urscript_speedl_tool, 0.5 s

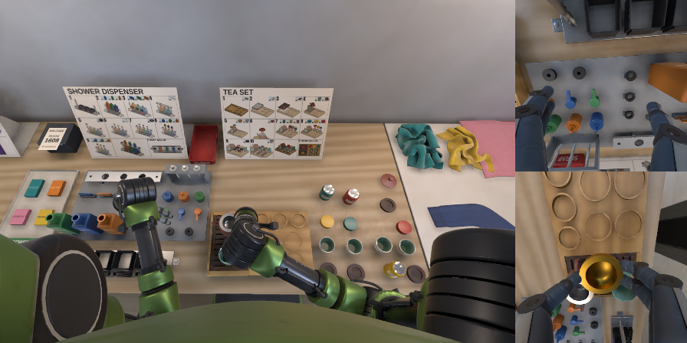R -29 740 173, 1 100 1, 4 1 -100, 50, tips 0 -34 145, 12 34 147, -12 32 147. L -371 777 245, 0 100 0, -99 0 17, 126, tips 0 75 145, 12 -74 146, -12 -74 146. Base. Head 0 62. Camera 1694, 0 88 47, 100 0 0

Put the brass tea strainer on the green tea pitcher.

speedl(in_tool([-0.095, 0.061, -0.005, 0.00, 0.00, -0.11]), a=5) # right
rq_move(184) # right
set_thumb([0.000, 0.000, 0.000]) # right
set_index([0.000, 0.000, 0.000]) # right
set_middle([0.000, 0.000, 0.000]) # right
speedl(in_tool([0.000, 0.001, 0.000, 0.00, 0.00, 0.00]), a=5) # left
rq_move(0) # left
set_thumb([0.000, 0.000, 0.000]) # left
set_index([0.000, 0.000, 0.000]) # left
set_middle([0.000, 0.000, 0.000]) # left
set_base([0.000, 0.000, 0.000])
set_head([0.00, 0.00])
